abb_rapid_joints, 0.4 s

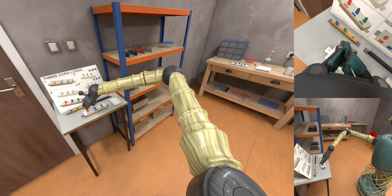R joints 101 38 69 94 -106 -38 36, 933 -86 69, 57 35 -74, 51 -86 -1, 0. Torso joints 539. Camera 120 -54 606, 65 -50 -57, -61 -79 0
MoveAbsJ [100.9,38.4,69.3,94.2,-106.0,-38.3,36.3], vmax, fine, tool0;
g_MoveTo 0.0;
Set_torso [539.4];

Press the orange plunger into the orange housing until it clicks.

MoveAbsJ [100.1,37.8,68.7,93.5,-106.9,-37.3,36.9], vmax, fine, tool0;
g_MoveTo 0.2;
